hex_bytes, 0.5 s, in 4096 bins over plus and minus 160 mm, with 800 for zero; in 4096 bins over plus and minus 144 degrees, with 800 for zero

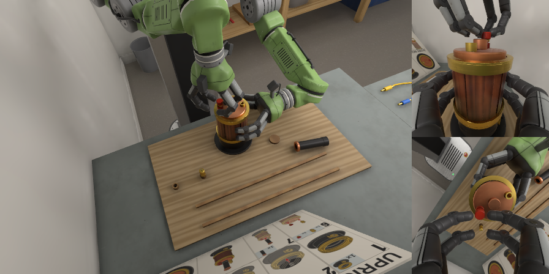R -30 441 400, 0 100 0, 88 0 -47, 21, tips 18 -18 130, 18 19 131, -18 18 130, -18 -18 130. L 9 520 418, -94 4 -34, -34 0 94, 79, tips 18 45 146, 18 -50 147, -18 -50 146, -18 45 146. Base. Camera 620, -11 81 57, 99 13 0

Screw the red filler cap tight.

87C8C280A80380448AD578008008008008008008008008008008008008008008008008008007CB800800800800800800800800800800800800800800800
